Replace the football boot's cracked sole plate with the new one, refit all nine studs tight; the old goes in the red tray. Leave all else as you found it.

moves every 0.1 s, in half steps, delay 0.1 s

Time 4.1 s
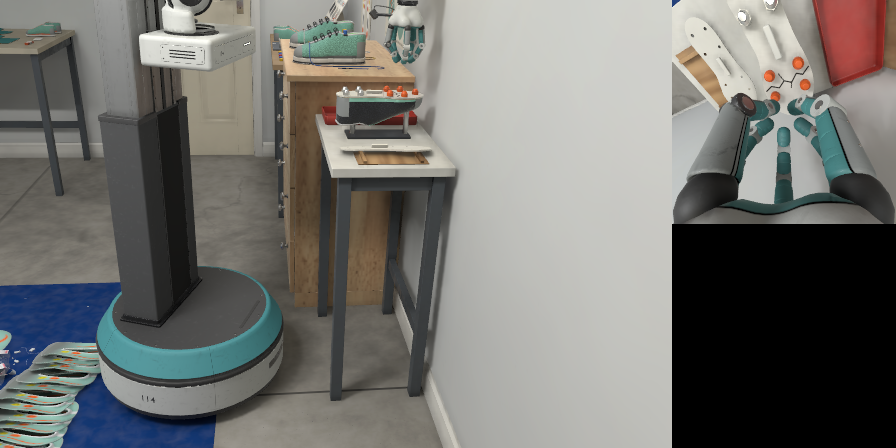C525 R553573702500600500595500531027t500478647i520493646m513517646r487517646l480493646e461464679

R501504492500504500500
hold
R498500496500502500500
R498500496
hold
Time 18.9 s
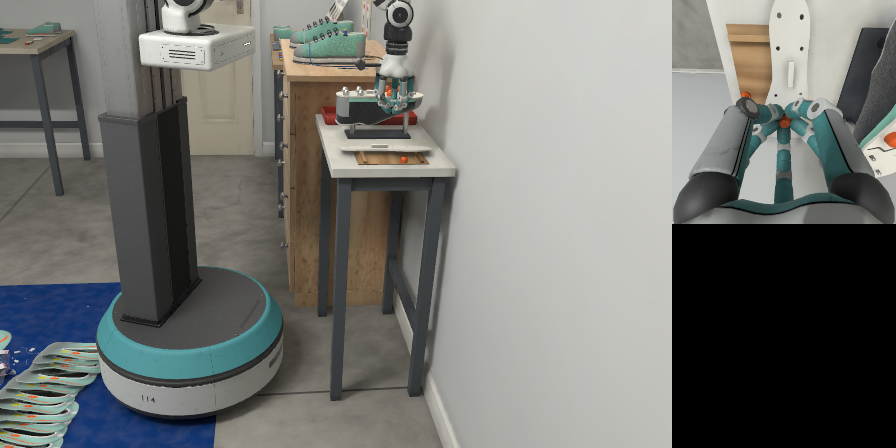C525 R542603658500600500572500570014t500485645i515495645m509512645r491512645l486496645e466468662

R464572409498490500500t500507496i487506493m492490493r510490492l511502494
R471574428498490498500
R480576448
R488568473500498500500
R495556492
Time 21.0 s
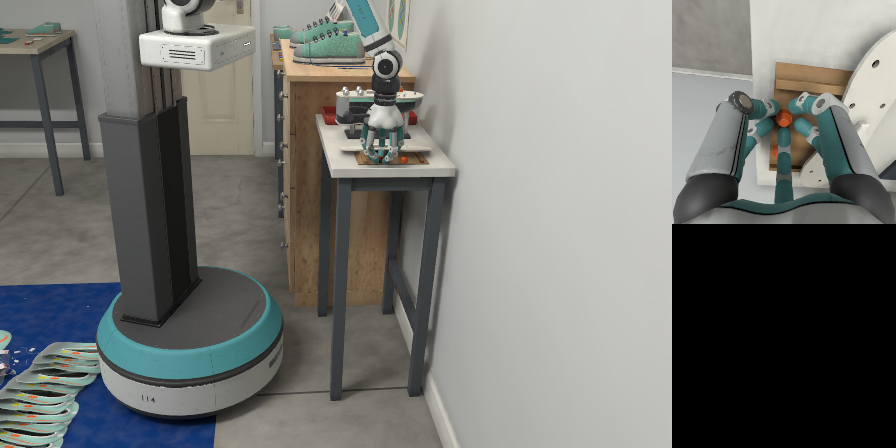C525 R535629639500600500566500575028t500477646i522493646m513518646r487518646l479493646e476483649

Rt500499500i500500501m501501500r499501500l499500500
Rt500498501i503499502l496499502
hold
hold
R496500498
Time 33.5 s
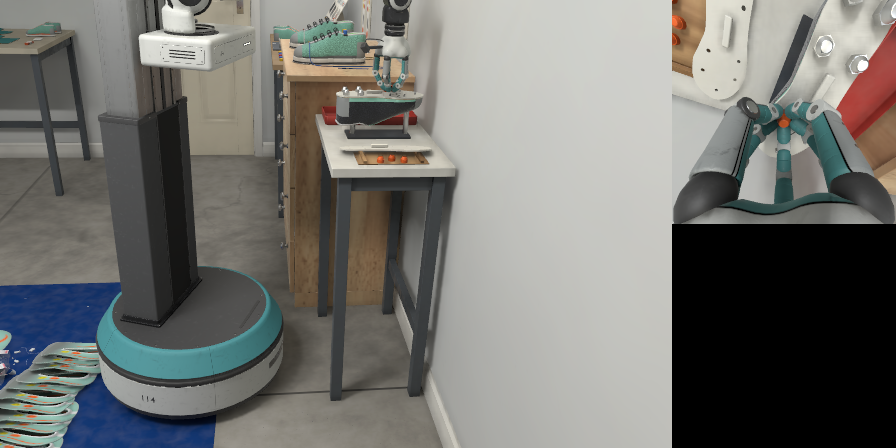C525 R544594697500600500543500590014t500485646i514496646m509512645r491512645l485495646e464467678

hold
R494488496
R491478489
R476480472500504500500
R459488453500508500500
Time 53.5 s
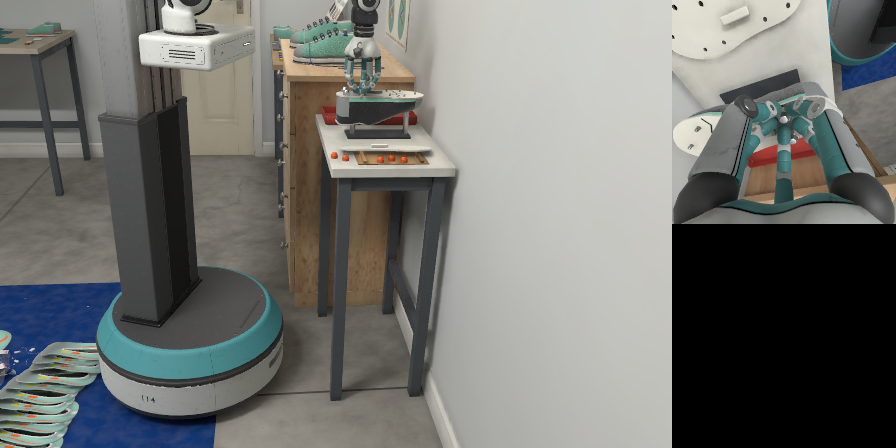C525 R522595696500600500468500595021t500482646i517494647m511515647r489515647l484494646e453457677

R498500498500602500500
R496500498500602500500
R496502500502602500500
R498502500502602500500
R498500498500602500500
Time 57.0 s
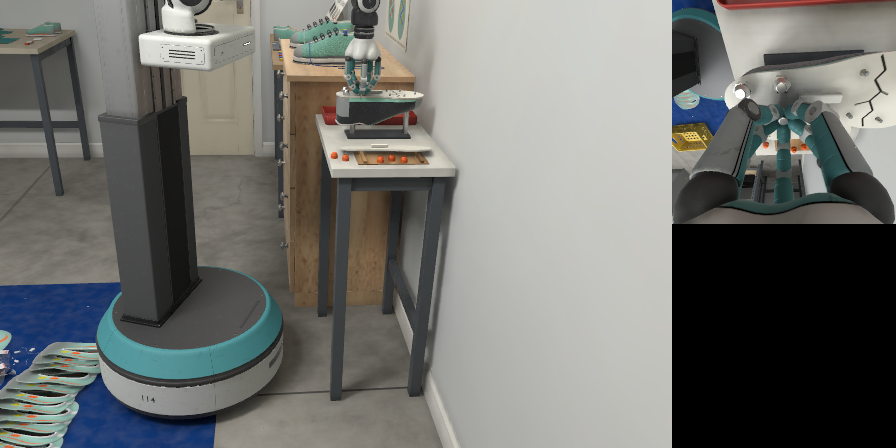C525 R522596696500600500571499430011t500486646i514496646m508510645r492510645l487495646e453458678

R496504498500396500500m498496498
R496504498500396502500
R496506498500396502500i492501496
R496506498500394500500i493501497
R496506496500394500500
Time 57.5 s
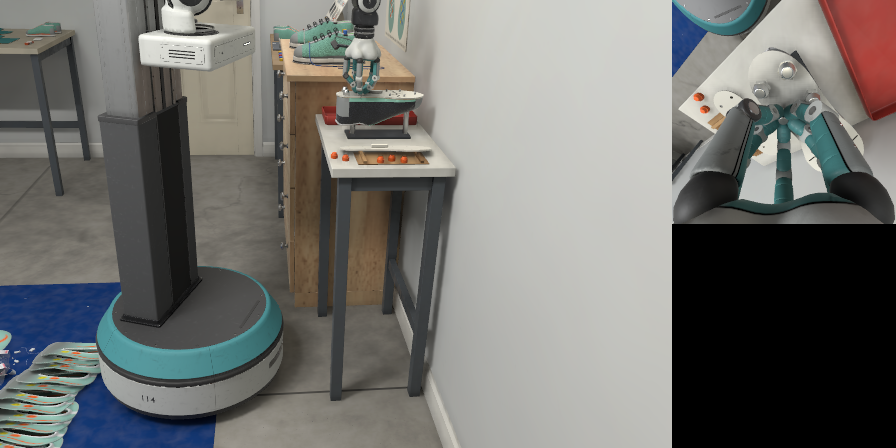C525 R522596697500600500598500519011t500486646i512496645m507510645r492510645l487496646e453458678

R496506496500396500500
R496506496500396500500
R496506496500396500500
R496506498498396500500l507502497
R496506498498396498500
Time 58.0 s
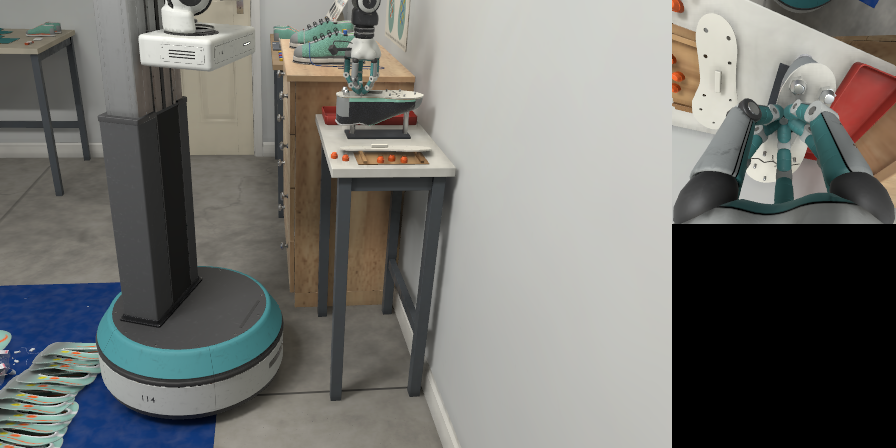C525 R522596696500600501540500592011t500486646i512496646m508510645r493511646l487496646e453458677

R496506496500394498500
R498506496500394500500l507502496
R498506498500396500500
R496506498500396500500
R496506498500396500500r503496497
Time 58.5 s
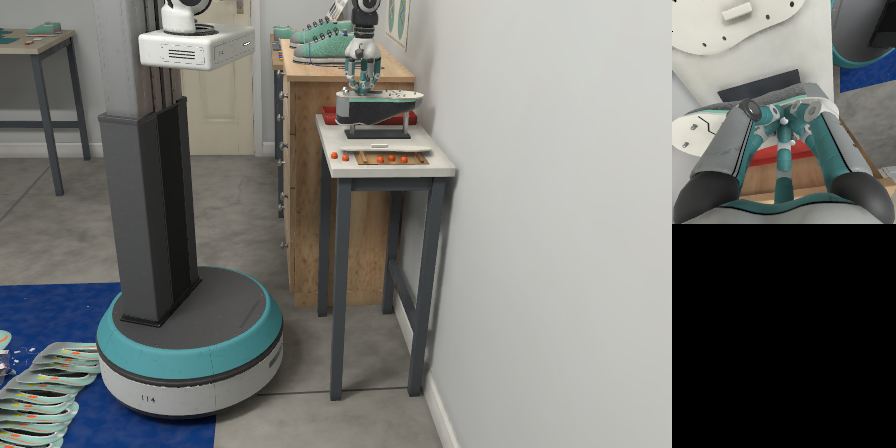C525 R522596696500600500447500585010t500486646i512496645m507510645r493511646l488496646e453458678

R496508498500414498500i495501497
R496508498500454498500
Rr503497498
Rt500503498i494501497m498496498l508502495
Rt500504498i493501497m497495498r503496498l509503495
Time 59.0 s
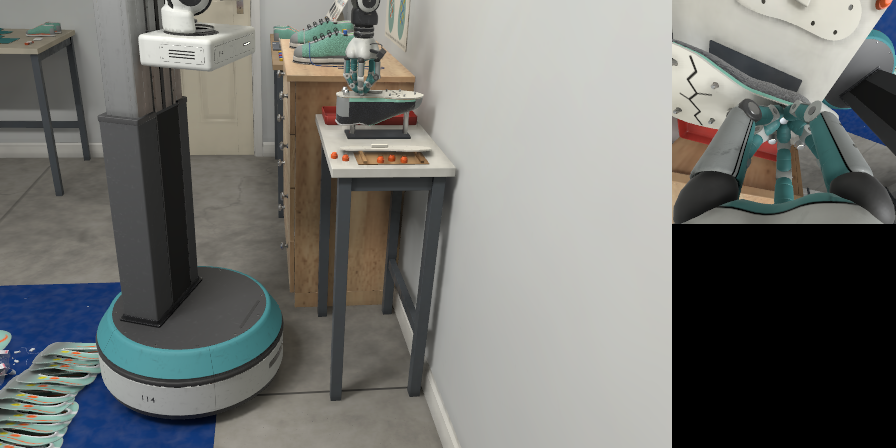C525 R522596696500600500409500541009t500487646i511496645m507510645r493510645l488495646e453458678

R498506498t500502499i496501499m498497499r502498499l505502498
R498502498t500500501i499500500m500499500r500499500l501500500
R498498498500518500500t500499500i501500500m500501500r500501500l499500500
R496498498500560500500t500499500m501501500r499501500
R496498496500590500500t500499499i502500499l499499499
R496498498500600500500t500499500m501501500l499499500
R498498498500602500500t500499500r499500500
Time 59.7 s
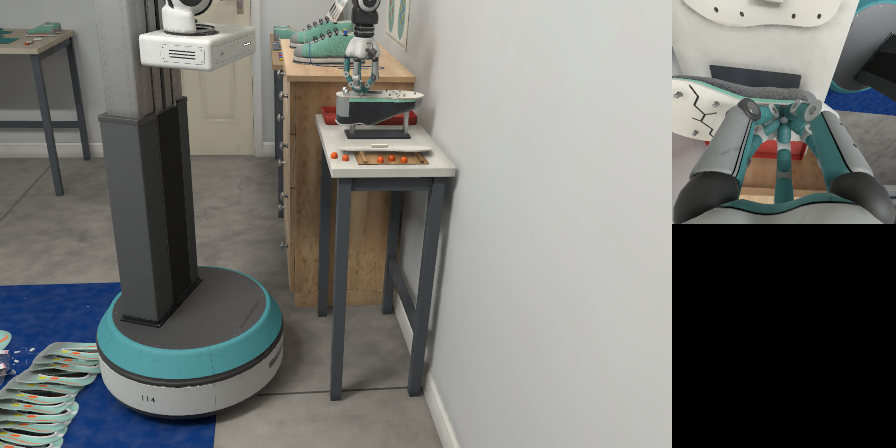C525 R522595696500600500432500573012t500485646i513495645m508511646r492511645l487495646e453457677

R498500498500602500500r499500499l499500500
R496502498500602500500t500498500i502499501m501502500r499502500l498500500
R496502498500602500500t500498501i503499502m501502501r499502502l497500501
R498500498500602498500m502502501r499503502
R498500498500604498500m501502501r499502501
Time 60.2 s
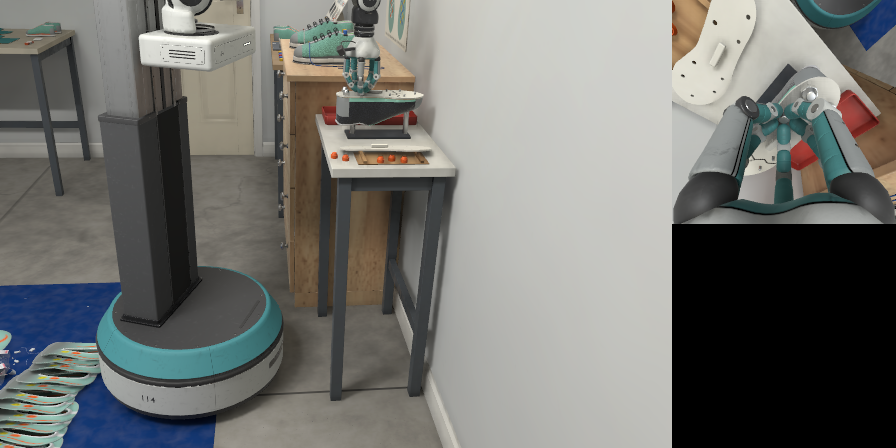C525 R522595696500600500521500598016t500483646i515495646m509512646r491512645l485495646e453457677

R496500500500602500500i501500500
R496500500500602500500
R498500498502602500500
R498500498502602500500
R498502498500602500500
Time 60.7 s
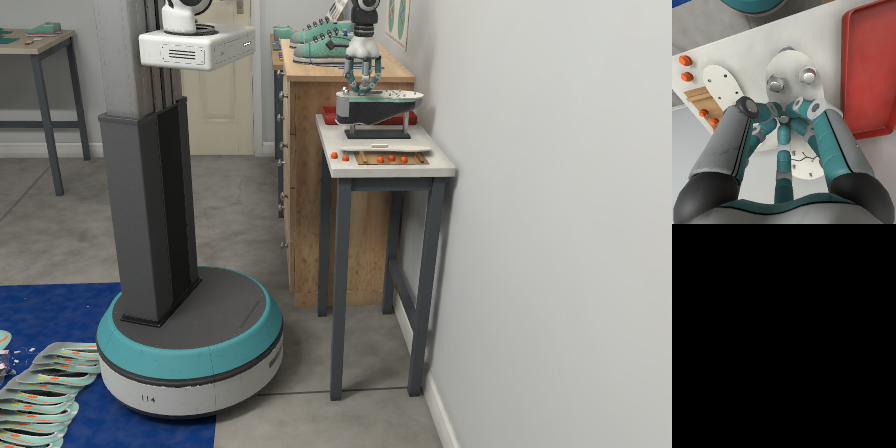C525 R522595696500600500593500537019t500483647i516495646m510514646r490514646l484495646e452457677

R496502498500602500500
R496500498500602500500
R496500498500602500500
R498500498500602500500
R498500498500602500500
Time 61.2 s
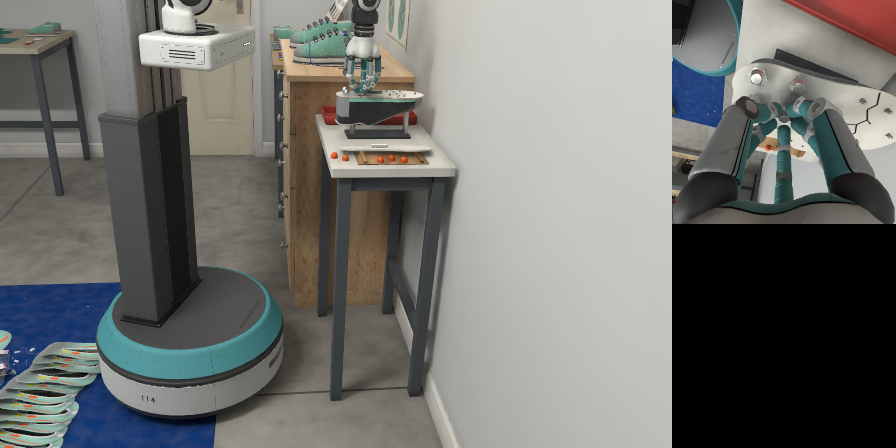C525 R522595696500600500583500445019t500483647i516495646m510514646r490514646l484495646e452457677

R496500498500604500500
R496502498500604498500
R498500498500602498500
R498500498500602500500
R496500498500602500500
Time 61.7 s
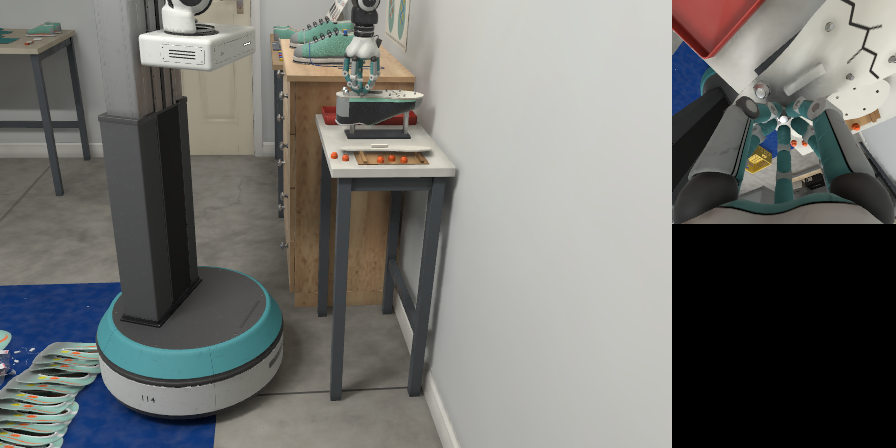C525 R522595696500600500501500400019t500483647i516495646m510514647r490514646l484495646e452457677

R496502498500602500500
R498502500500602500500
R498504498500598500500t500501500m500499500l501500500
R496506498500566498500t500502500i499500500r501499500
R496508498t500506497i493502496m495493496r505494496l508503496
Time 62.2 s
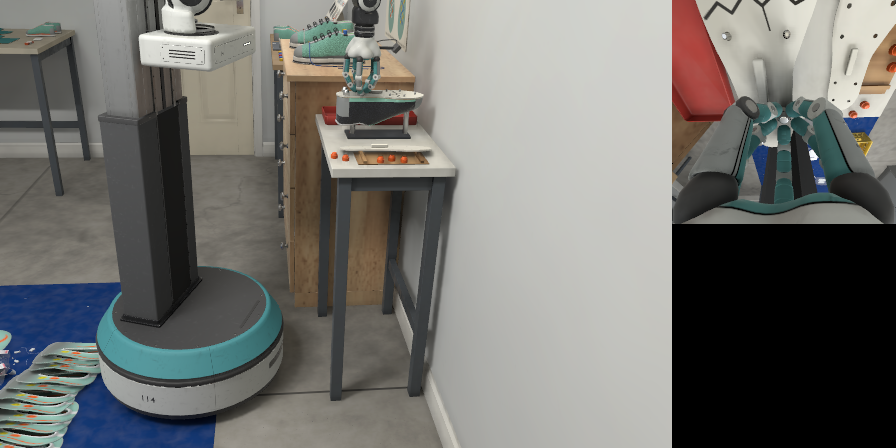C525 R522595696500600500419500442019t500483647i517495646m510514647r490514646l484495646e453457677

R498506500500470500500t500501500i500500501m499500500r500500501l501500500
R496504498500424500500i499501501m501501501r499501501l499500501
R496504498500402500500t500504498i495501498m497494497r503495497l506502497
R498504498500398500500i493502496r505494496l506503496
R498502498500396500500t500505498m496493496l507504496
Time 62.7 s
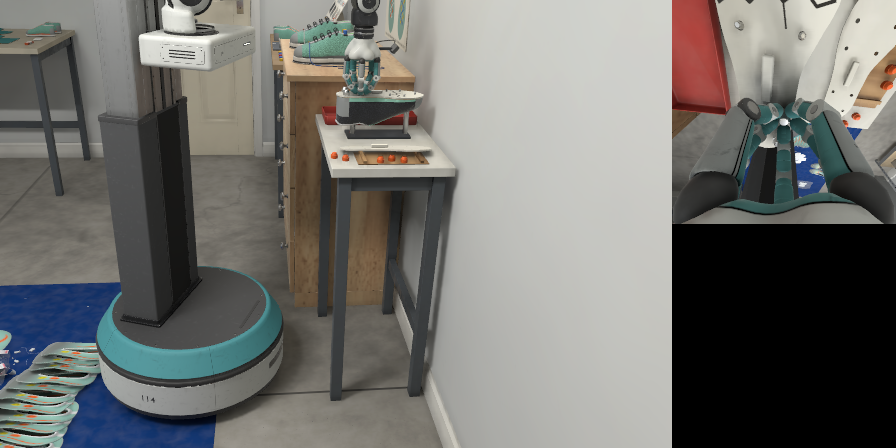C525 R522596696500600500443500418015t500485646i515496646m509513646r490513646l486494646e453458678

R496502498500396500500
R496502498500396500500
R496502498500398500500r505495497l506504497
R496502498502398500500
R496502498500396500500
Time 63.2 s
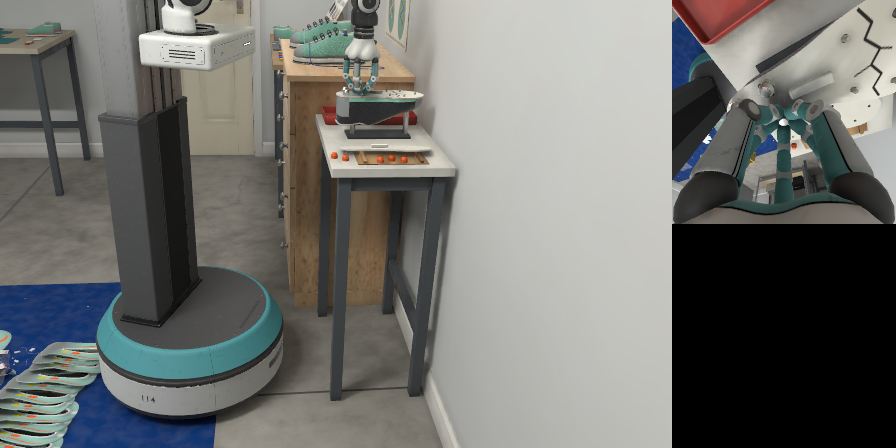C525 R522596696500600500536500407013t500486646i513496645m509512646r491512646l486495646e453458678

R498502498500396500500i495501498
R498502498500396500500
R496502498500396500500l506504497
R496502498500398500500m495494497
R498504498500398500500
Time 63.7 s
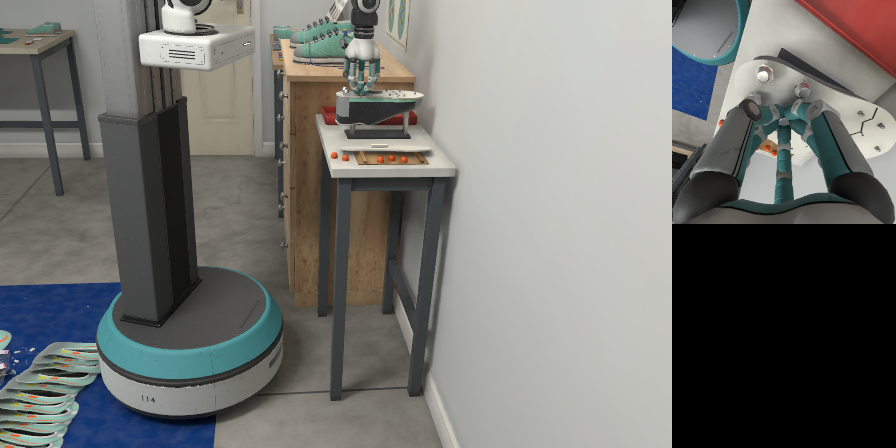C525 R522596696500600500597500477013t500486646i513496646m509512646r492512646l487495646e453458678

R498504498500396500500
R496504498500396500500m495495496
R496504498500396500500
R496504498500396500500
R496504498500398500500l506505496
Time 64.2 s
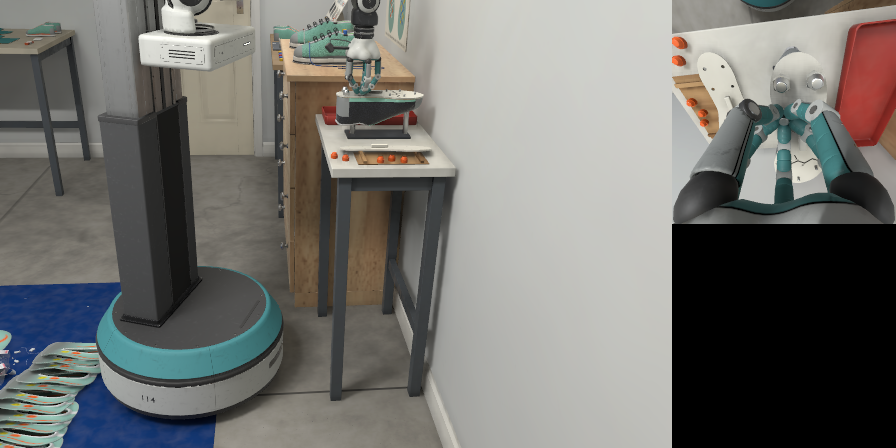C525 R522596696500600500574500567013t500486646i513496646m509511646r492512646l486495646e453458678

R496504498500398500500
R496504498500396500500
R496504498500396500500
R496504498500396500500
R496504498500396500500
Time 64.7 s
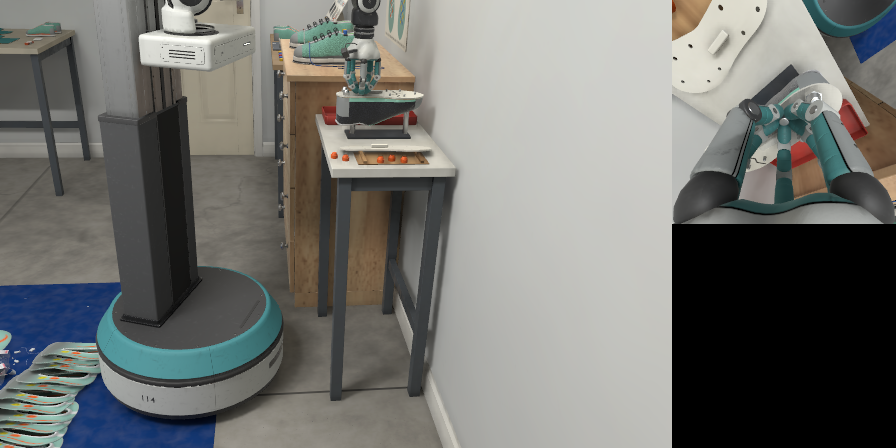C525 R522596696500600500487500599013t500486646i513496646m509511646r492512646l487496646e453458677

R496504498500396500500
R496504498500398498500
R496504498500398498500
R496504498500396500500
R496504498500400500500
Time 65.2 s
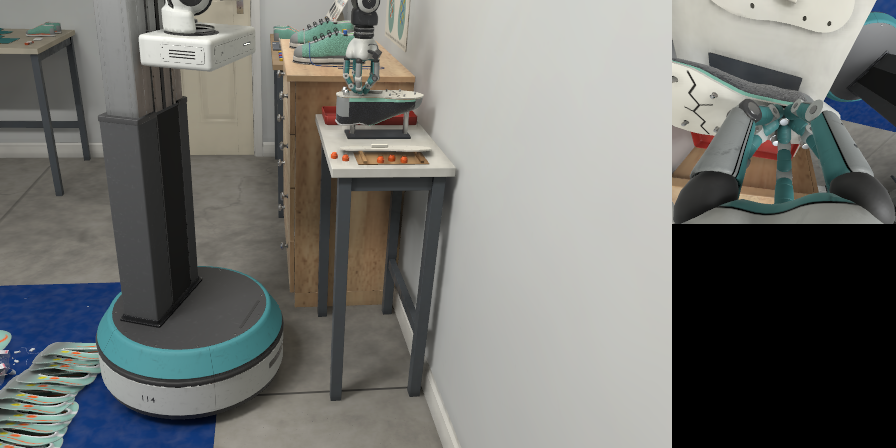C525 R522596696500600500411500546013t500486646i513496646m509512646r492512646l487496646e453458678

R496504498500436500500r504494497
R496504498500476500500
hold
hold
R496500498t500503498i497501498m496496497r503495497l504503497
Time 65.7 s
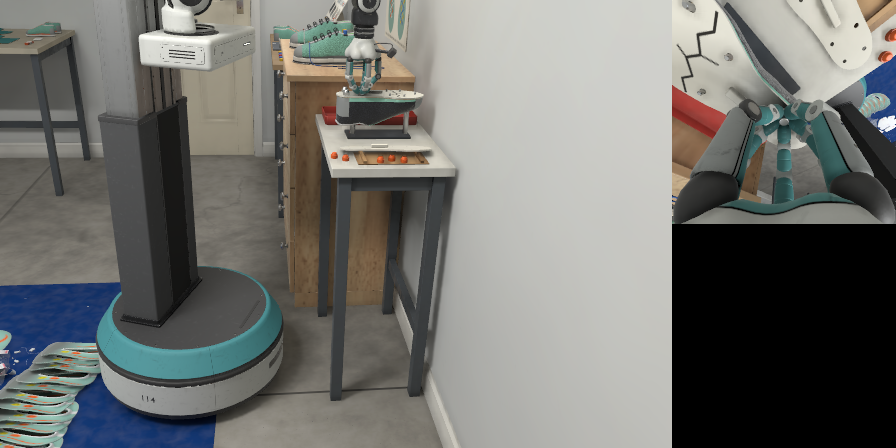C525 R522596696500600500400500499013t500486646i513496646m509511646r492512646l487496646e453458678

R496496498500506500500t500501499i499500499m498499499r501498499l502501499
R496494498500542500500t500499500i501500500m500501500r500501500l499500500
R498496498500582500500m501502501r499502501l498499501
R498498498500600500500t500498501m502502501
R498500498500602500500t500497500i502499500r498502500l498499500
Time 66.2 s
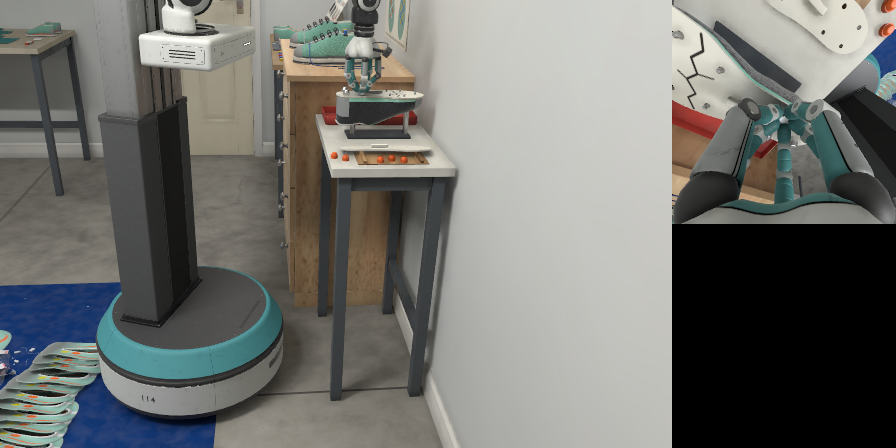C525 R522595696500600500405500530013t500485646i513496645m508511645r492512646l486496646e452457677

R496500498500602500500i502499501m502502501l498499501
R496500498500602500500t500498500i502499501r499501500
R498500498500602500500i502500501r499501501l498499501
R498500498500602500500
R496500498500602500500
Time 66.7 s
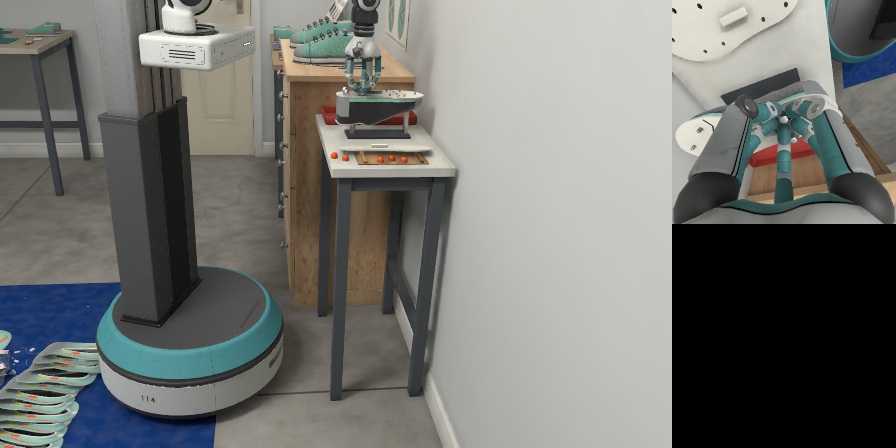C525 R522595696500600500471500596018t500482646i516495646m510514646r490514646l484495647e452457677

R496500498500602500500
R498500498500602500500
R498500498500602500500
R496502498500602500500
R496502500500602500500
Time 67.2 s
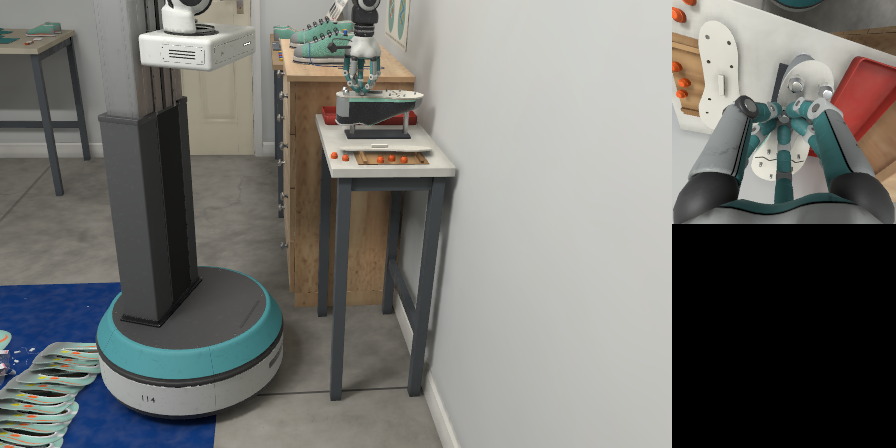C525 R522595696500600500562500578019t500482646i516495646m510514646r489514647l483494647e452457677

R498500500500602500500
R498500498500602500500
R496500498500602500500
R496500498500602500500
R498500498500602498500
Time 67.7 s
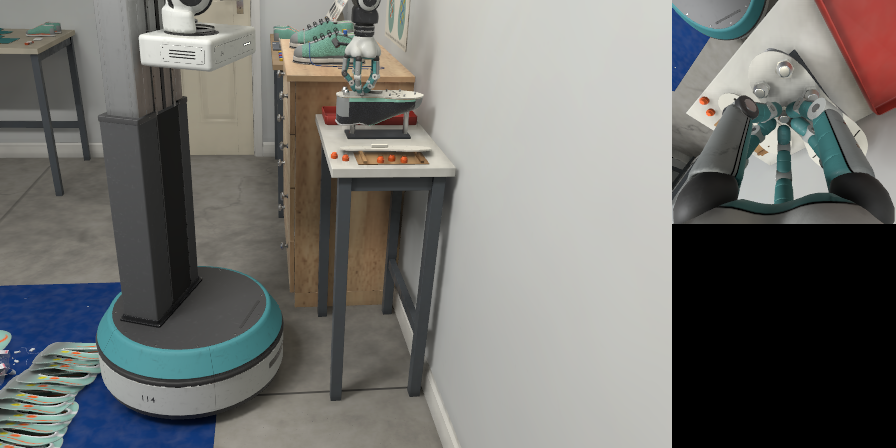C525 R522595696500600500600500493019t500482646i516495646m510514646r489514647l483494647e452457677

R498500498500602498500
R496500498502602500500
R496502498502602500500
R498502498500602500500
R498500498500602500500
